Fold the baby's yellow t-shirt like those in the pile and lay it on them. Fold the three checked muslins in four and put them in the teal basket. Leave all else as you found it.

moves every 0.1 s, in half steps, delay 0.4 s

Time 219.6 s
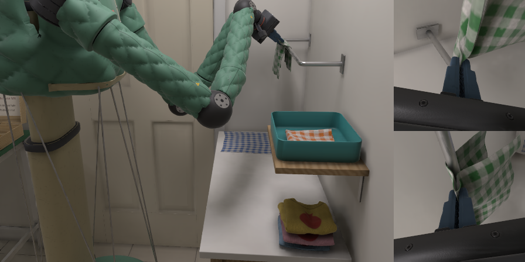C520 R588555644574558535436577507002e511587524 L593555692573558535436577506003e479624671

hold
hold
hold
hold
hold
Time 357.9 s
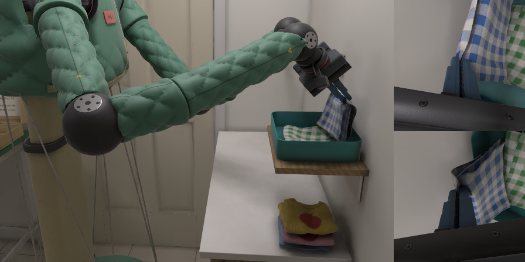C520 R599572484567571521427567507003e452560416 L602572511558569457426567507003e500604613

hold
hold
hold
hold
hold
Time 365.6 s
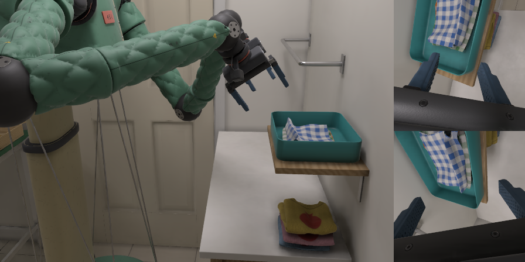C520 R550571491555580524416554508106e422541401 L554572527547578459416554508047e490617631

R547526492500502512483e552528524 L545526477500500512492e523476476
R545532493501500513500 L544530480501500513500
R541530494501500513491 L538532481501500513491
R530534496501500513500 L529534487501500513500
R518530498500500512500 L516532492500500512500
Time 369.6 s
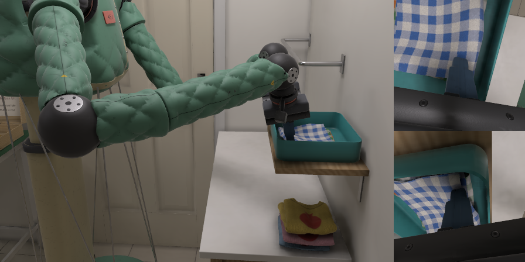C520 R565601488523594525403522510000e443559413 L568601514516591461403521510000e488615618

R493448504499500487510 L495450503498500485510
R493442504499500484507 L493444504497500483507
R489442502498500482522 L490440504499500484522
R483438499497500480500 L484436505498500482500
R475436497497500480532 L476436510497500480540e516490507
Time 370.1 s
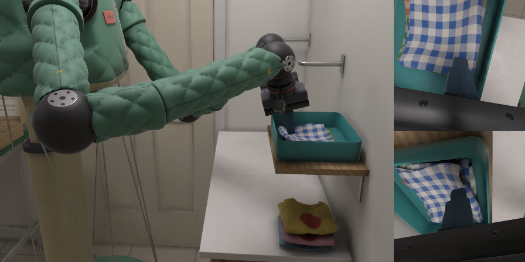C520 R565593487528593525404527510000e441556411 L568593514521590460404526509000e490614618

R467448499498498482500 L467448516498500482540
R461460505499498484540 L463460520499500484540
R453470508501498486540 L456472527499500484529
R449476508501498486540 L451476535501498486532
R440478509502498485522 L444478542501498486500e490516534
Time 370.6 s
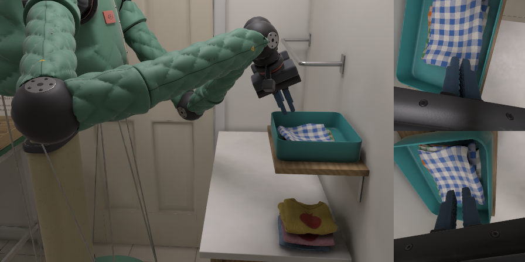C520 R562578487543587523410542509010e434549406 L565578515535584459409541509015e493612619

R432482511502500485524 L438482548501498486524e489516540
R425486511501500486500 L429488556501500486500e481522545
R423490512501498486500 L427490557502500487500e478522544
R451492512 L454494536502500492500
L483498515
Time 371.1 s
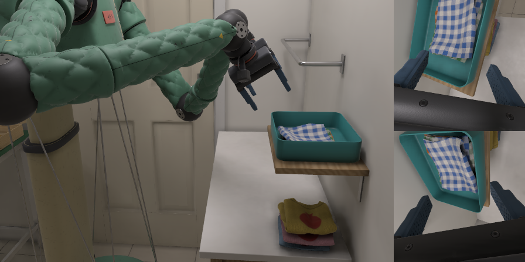C520 R549571488555580524417554508087e419537400 L553570522547578459416554508087e490616627

R501500502 L501500502
hold
hold
hold
R491494505
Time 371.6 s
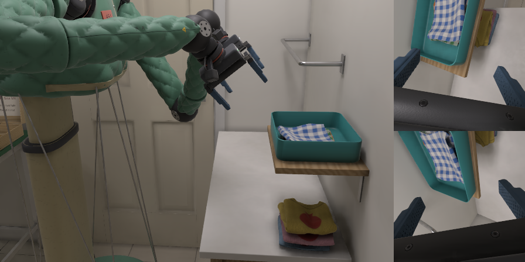C520 R535568490562575525422562508110e405521396 L540569532554574460422562508110e486620636

R493494507 L493496507
R494496506
hold
hold
hold
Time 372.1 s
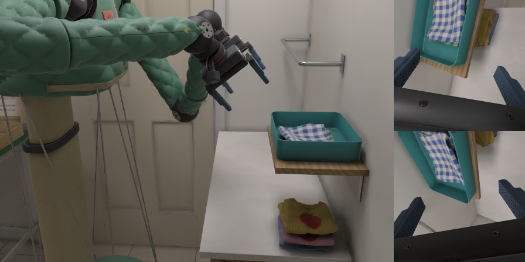C520 R535569490562575525422562508110e405520396 L540569532554574460422561508110e486620636

R524502497500500507483 L520498487500500507485
R549506496501500516467 L544500473499500514470
R561512495501500521500 L556506468499500517500e524478455
R558516495501502521462 L554510469499502517478e522478460
R549516496500502519500 L547508473498502515500e519478462
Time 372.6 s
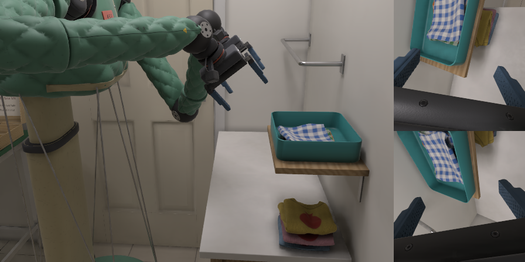C520 R535569490561575525422562508110e405520396 L540569532554574460421561508110e486620636

R541514498500502519492 L541506475498502515492e516478462
R535516500500500519500 L536512478499502517500e515480463
R533520501500500519495 L533518477499500517495e513482464
R535524500500500519500 L536528475501500516500
R535530500502500518494 L538536474499500514494
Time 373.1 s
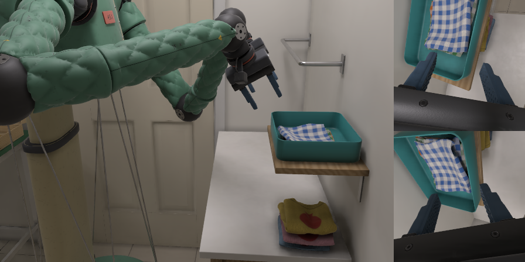C520 R550573488548584526412547509059e421540401 L554571524542581460413549509065e490616626

R531534500502500518500 L536540478499500514500
R523532500502500518496 L526538481499500514496
R515530502502502518500 L514524489499500514500e514484489
R509528504501502516500 L505512497498500513500e522482501
R505526504500500512500 L501502502
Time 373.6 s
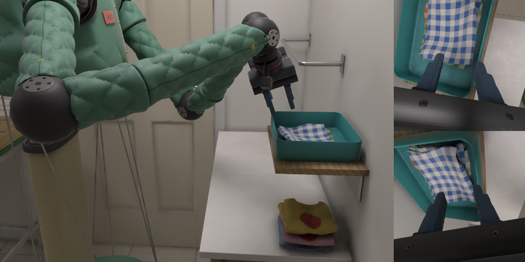C520 R559580487533591526405531509040e436551407 L564578517529587459407535509046e493612618

R502526503500500507500
R499528503500500507500 L497496502500500500500
R498524501
R499514503499500503500
hold
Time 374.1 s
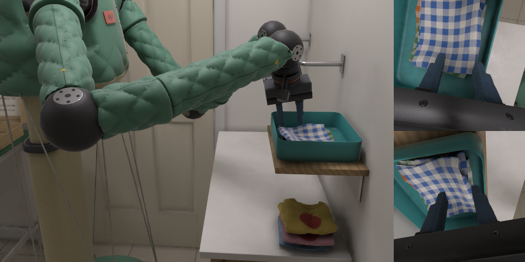C520 R565589487519594528402517510036e444556412 L569585514518589459403524509042e495610617

R499496503500500500500
hold
hold
hold
R499496503 L501498502
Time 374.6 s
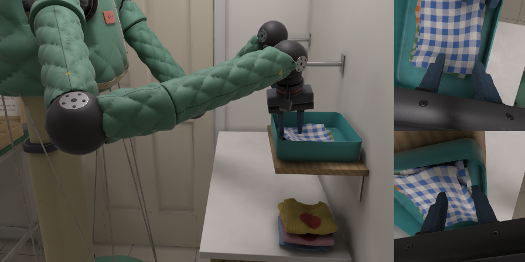C520 R565595487515595528401513510036e446558413 L569585513518589459403524509042e495610617

R501496502 L503498501
hold
R498498501
hold
hold
R501502502500500504500
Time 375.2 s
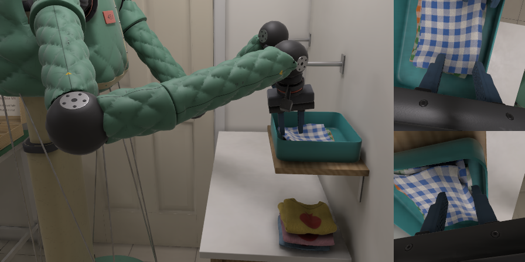C520 R565594487515595528401513510036e446558413 L569585513518589459403524509042e495610617

R503510501500500507497
R501514502500500507500
R499516503501500506500
R498516501500500504500
R497516502
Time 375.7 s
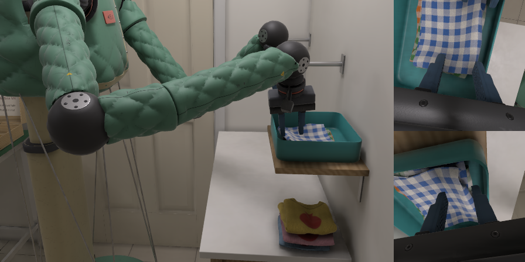C520 R566595486513595528401511510036e446558414 L569585513518589459403524509042e495610617

R498514504
R498514504501500502500
hold
R498500504
hold
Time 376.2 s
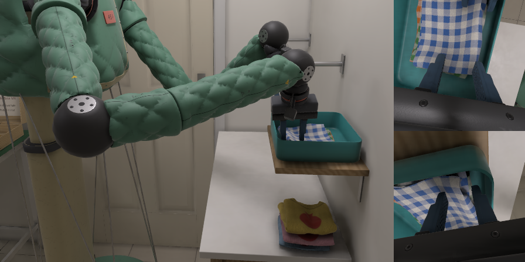C520 R566600486509595528401507510033e448560415 L569585513518589459403524509042e495610617

hold
R498496501
hold
hold
hold
hold
R498496504500500500490
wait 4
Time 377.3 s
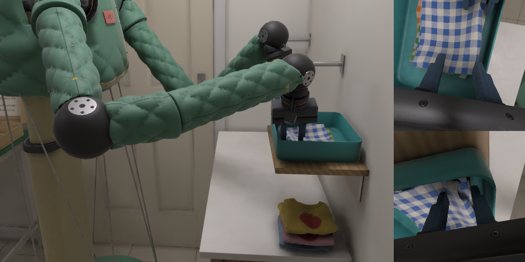C520 R566602486508595529401506510033e448561415 L569585513518589459403524509042e495610617

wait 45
R498496501497500499490
R498496501497500499490
R498496504500500500490
R498496504500500500497
R497496502500500500500
hold
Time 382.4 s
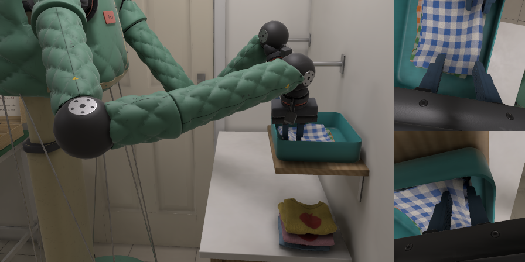C520 R566602486508595528401506510023e448561416 L569585513518589459403524509042e495610617

hold
R499496503500500500495
R499496503500500500495
hold
hold
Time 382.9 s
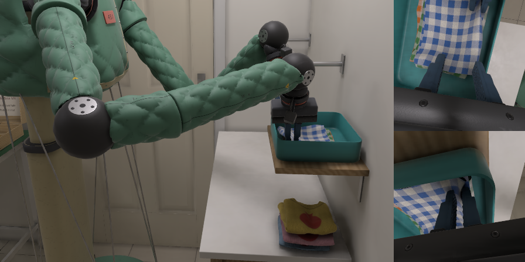C520 R566602486508596528401506510010e448561415 L569585513518589459403524509042e495610617

R497498502
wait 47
R501488502501500497500
R504480502499500494500
R507474503497500492500
R508476502499500494500
R510476501499500491500
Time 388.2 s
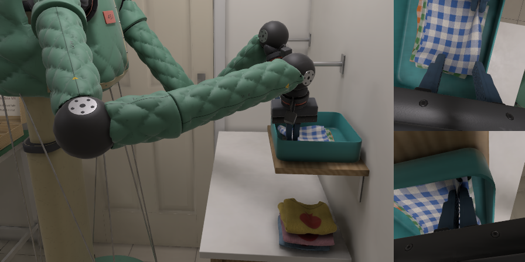C520 R566602486508595529401506510004e448561416 L569585513518589459403524509042e495610617

R513476502500500488500
R514476501500500488500
R518478498498500489500
R521478499498500489500
R522478501500500488500
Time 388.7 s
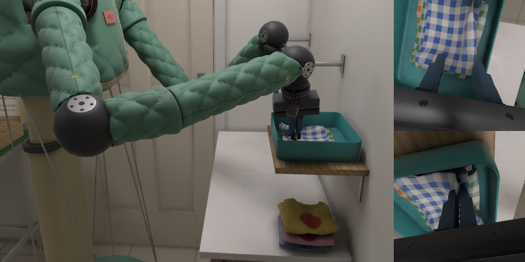C520 R568597486514595528401512510004e448560415 L569585513518589459403524509042e495610617

hold
hold
R498496504499500498500
hold
hold
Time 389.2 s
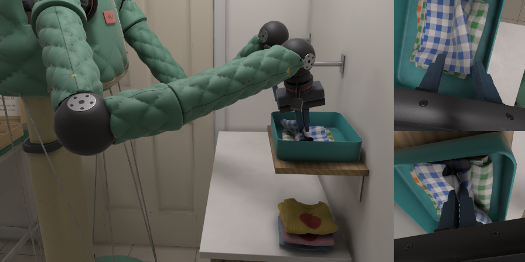C520 R574592486523593527403522509004e449559415 L569585513518589459403524509042e495610617

L491502501501496494500
L485506498502490487497
L482508497501488486500
L485508498499488484500
R498496501 L489510497501488486497
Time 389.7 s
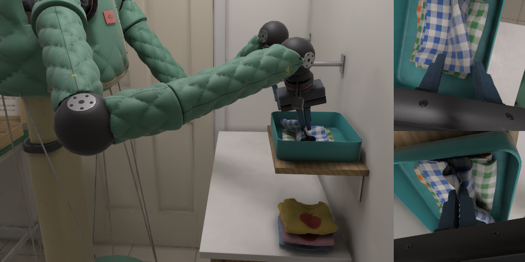C520 R574592486525593527403523509004e449559415 L569585513518589459403524509042e495610617

L493508497501490486500
L498508497501492490500
L499510498500496493500
L501510497500496496500
L502510499500496496500
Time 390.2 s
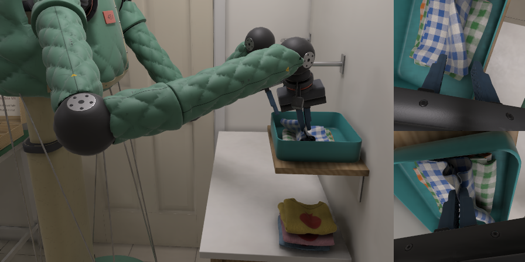C520 R574592486525593527403523509004e449559415 L566588512533587462407536500037e490614619

L503510498500496496500e507496500
L505512497500498496497
L510510496501498494500
L511510498500496496497
L507504500
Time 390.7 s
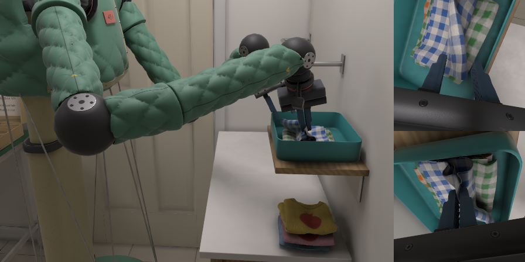C520 R574592485525593527403523509004e449559415 L567591511541584464409542496037e488615620

hold
hold
hold
hold
hold
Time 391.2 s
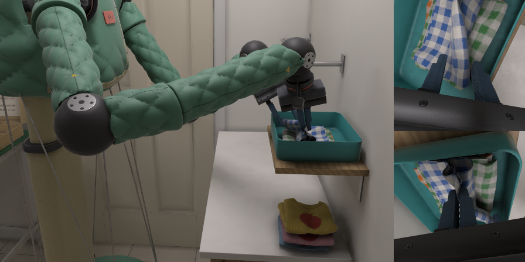C520 R574592485525593527403523509004e449559415 L569595510544583466411545493037e489615621

L498498501500500500466
hold
hold
L498496504
hold
hold
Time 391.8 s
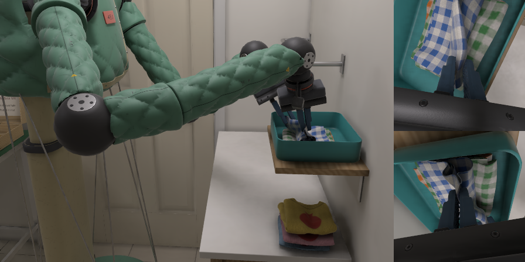C520 R574592485525593527403523509004e449559415 L569595509544583466411545493004e489615621

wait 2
R500490500499496494500 L504486502
R502484499500490488500 L509476504499500503500
R503480498501488486500 L513472506
R504480500501486486500 L515472505498502504500
R507478500498486485500 L517472504498502504500
R508476502498488485500 L518472506
R511474503499490484500 L519470505e527476490
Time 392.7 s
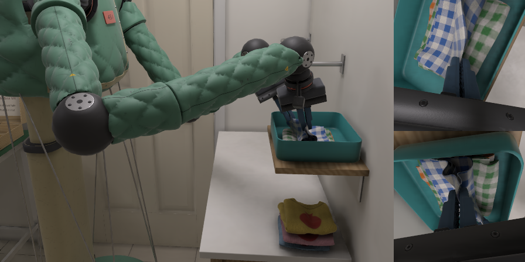C520 R575590485528592528404527506004e448559414 L570593510544583466411544493003e490614620

R510474501501494486500 L519470505499502498500
R513472502500502488500 L524470504499506494500
R515470502499506487500 L525468503499508491500
R520466502501508486500 L528466504500508488500
R522466501502508487500 L530466503499508487500
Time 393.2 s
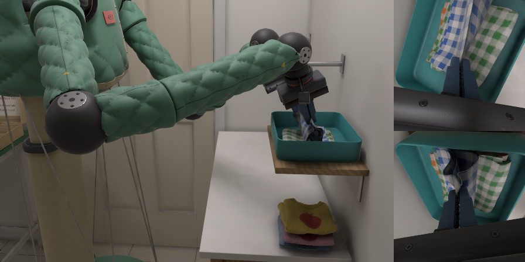C520 R577586485536588531408540495004e445558413 L575586510541584464409542494003e494610618

R524466501500510488500e516500507 L531468504501508486500
R525468503499510487500 L533470503502508487500
R525468503499508487500 L533470503500508488500e533474508
R524472501499506487500 L533474503499508487500
R529472501499506487500 L534472502499506487500
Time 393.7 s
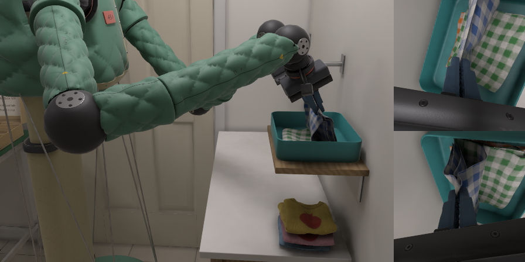C520 R582578484547583530413550499004e446557413 L583579510546580461413549499003e500606619

R531472500499506487500 L536472501499506487500
R531476500499506487500 L536476501499506487500
R531482500499506487500 L536482501499506487500
R528488499498504489500 L532488502498502489500
R526494500500502493500 L529494501499500491500e514482501
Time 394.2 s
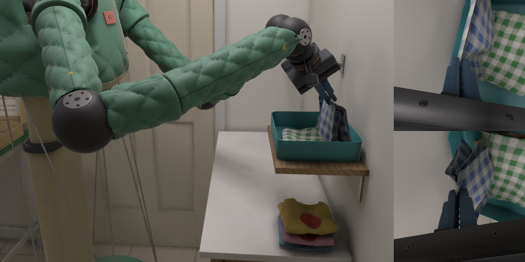C520 R590572484559577526420559505004e449558414 L592572510552575458419559505003e507601622

R525500499499500494500 L524500501500500493500
R522502501499500494500 L522502501
R512500500 L512500500
L501496502499500498500
hold
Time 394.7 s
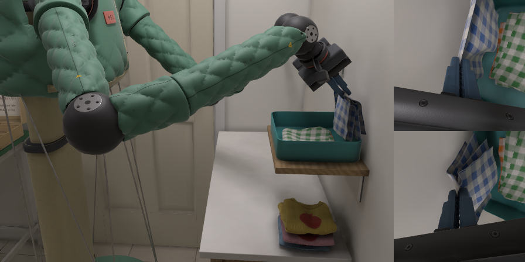C520 R599568484566571523426567507004e452560417 L602569509557569455426566507003e510598623

hold
hold
hold
hold
R495504503504498500500 L494502506504496500500
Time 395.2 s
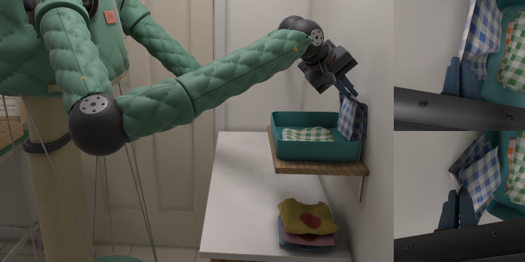C520 R602569483568570523428569507004e454561418 L605570509558567455427568507003e511597624

R489508505506494499500 L490508506508492497500
R483512503506494499500 L485512507511492498500
R480512505506494499500 L481514507509492499500
R476516508506494501500 L476516510507494500500
R472516508504496502500 L473518510506494501500
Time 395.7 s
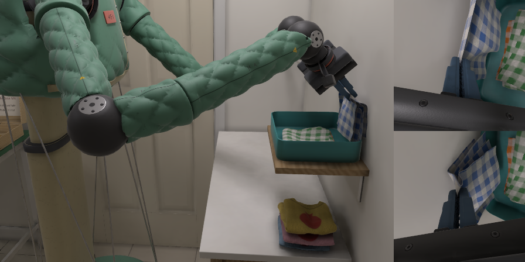C520 R602570484568569525428569508004e453561418 L605570509559568457427568507003e511597623

R469518507504498502500 L469520510504496502500e492508498
R465520505504498502500 L466520509504496502500e493508500
R465518505503498505500 L468518508503498505500
R463518504501498506500 L465520508503498505500
R463520504501498506500 L464520506503498505500
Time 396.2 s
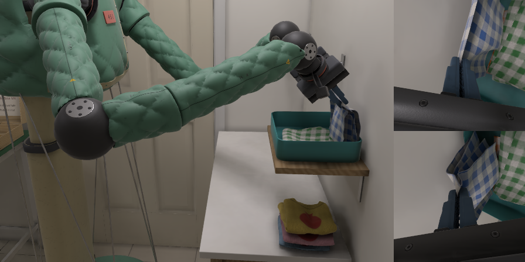C520 R596575485566568532427568507004e448562416 L599576510561571465426567507003e508599623

R463518504501500506500 L464520506503498505500
R463520504501500506500 L465518508501500506500
R464520503501500506500 L465520508501500506500e489510497
R465520505500500507500 L466520507503500508500e491508496
R465520505500500507500 L466520507503500508500e490508495
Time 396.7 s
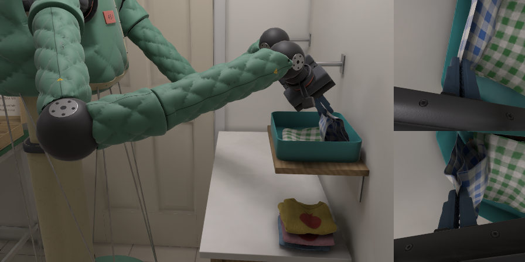C520 R588581486563570535424564508004e441561413 L590581511559574468424564508003e504604624

R467518504500500507500 L469520507500500507500e488508496
R469516503500500507500 L469518507500498507500
R470516504500500507500 L471516506501498506500
R472516503500500507500 L474516507501500506500
R473514502500500507500 L475514506501500506500
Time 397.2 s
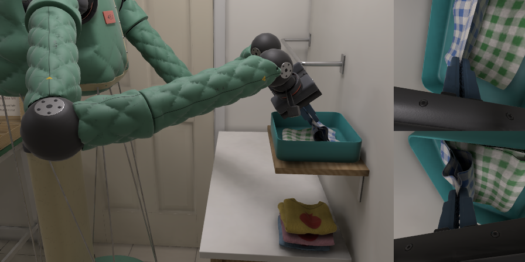C520 R579587487558573535420560508004e435560411 L582587512554578468420559508003e500608625

R476512503500500507500 L478512506501500506500
L487506506
hold
hold
L499496503
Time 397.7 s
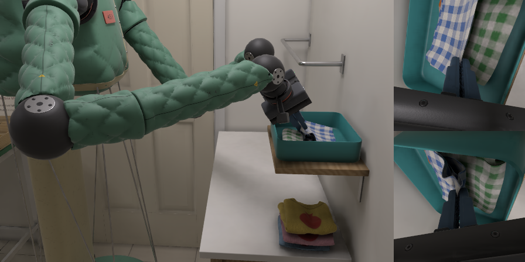C520 R572592487553577536417554508004e432559409 L575593513549581469416554508003e495612625

hold
R496496500
R489502502 L490500504501500502500
R480506503501500502500 L482506504
R476508503 L477510505499500503500
R476508503499500503500 L478510506e496504500
R480508503 L481506507e501500502
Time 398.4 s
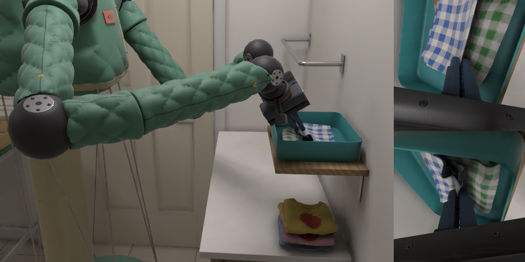C520 R571593488552577536416553508004e431558409 L574593513548582469416553508003e494613625

R483506503 L484506505
R489502502 L489504505
hold
hold
hold
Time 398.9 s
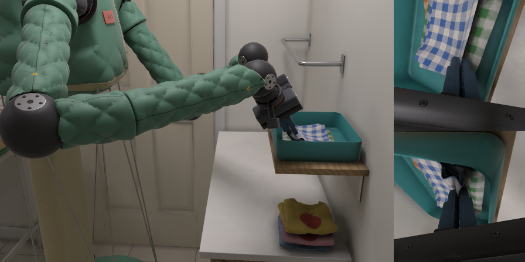C520 R566596488551578536415552508004e428557408 L569596514547582469415552508003e491615627

R498496501500502500507 L500496504503500501510
R498494501500502500512 L500494504502500499513
R497490502 L499490503500500500500
R495486503 L495488503
R490480504 L490480504
R486472504 L485472502
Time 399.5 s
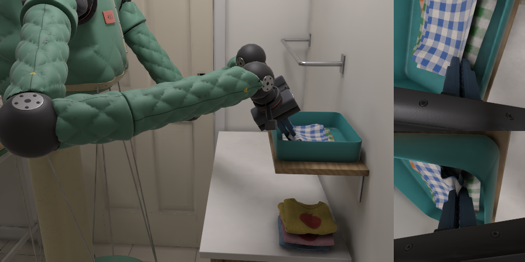C520 R565597488551578536415552509004e427557407 L568597514547583469415551509006e491616627

R480466505 L480464503
R477462505499500498509 L479460504500500500509
R477454505 L479452504499500498500e515486486
R479446504499498498510 L479446504500500496516e519484486
R477442505500498496500 L475444506500500496500e517484485
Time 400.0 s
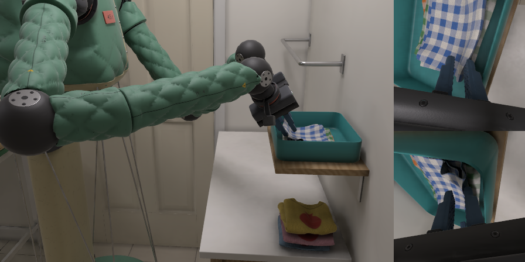C520 R564593488551578536415552509016e426555406 L567594514547583469415551509016e491615626

R473444505500500496519 L471446506500500496519e513486483
R465452505499502494500 L466452509499500494500e506492491
R459464506496504493520 L462462514496502493520
R450468507493504493500 L456468525495504491500
R445470506492504491519 L449472536495504491519
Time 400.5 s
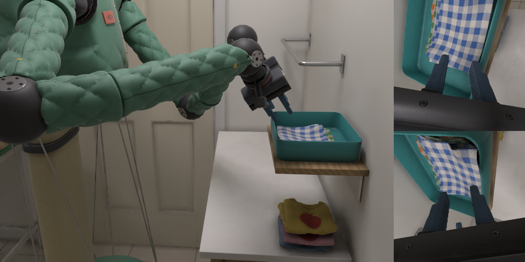C520 R559582489553577536416554508032e422548403 L562582515548582469416553509032e494613624

R439474507493504493500 L441476546493504493500e484518531
R431478507493504493520 L437478553493504493520e482520539
R424484507493504493500 L432484561495502491500e476524545
R426488506493504493500 L432490561496502493500e472524543
R451494504 L454494540
